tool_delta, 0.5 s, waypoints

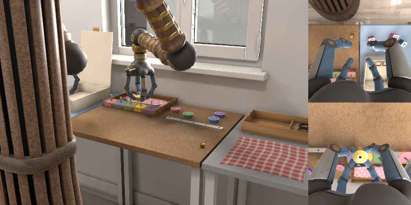R -67 457 1532, 0 100 -2, -26 2 97, 43, tips 0 -30 178, 32 0 179, 0 33 178, -30 0 178. L -433 411 1472, 0 100 0, -97 0 -26, 70, tips 0 45 179, 45 0 178, 0 -45 179, -45 0 179. Base. Camera 560, 0 30 95, 100 0 0

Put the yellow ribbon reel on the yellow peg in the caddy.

R485560508498499500485t500512495i482500492m500483493r516500493 L499500500500500500501t500501500i499500500m500500500r500500500 B500500500
